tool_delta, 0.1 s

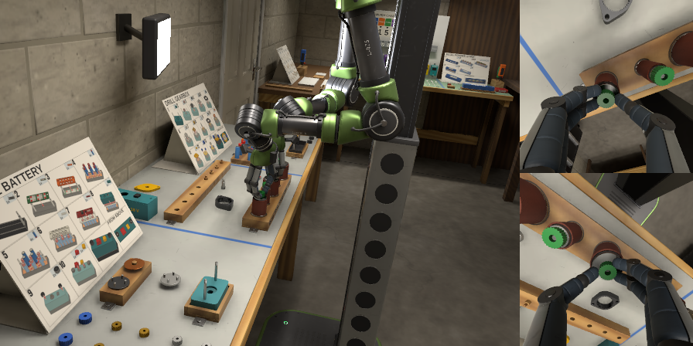R 81 544 1407, 0 100 0, 45 0 -89, 19, tips 0 -19 144, 12 17 146, -12 18 146. L 46 543 1250, 0 100 0, 68 0 74, 19, tips 0 20 145, 12 -16 145, -12 -17 146. Base. Camera 648, 3 36 93, 100 -8 0

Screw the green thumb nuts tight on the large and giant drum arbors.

R499500499500500440503t500498500i500501500m500502500 L500500500500500440503t500500500i500498500m500498500 B500500500
